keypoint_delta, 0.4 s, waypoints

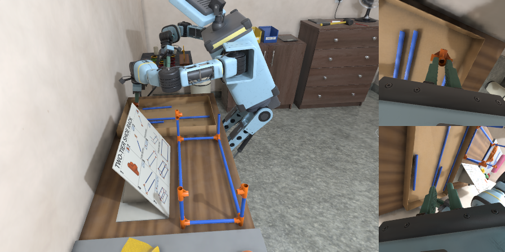R -155 524 1448, 2 70 -71, 54 -61 -58, 23. L -334 656 1293, -19 97 13, -15 -16 98, 15. Base. Camera 770, -2 55 83, 100 3 0

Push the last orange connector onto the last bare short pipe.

R501513488499501500498502499 L611449502532459584523470620 B500500500
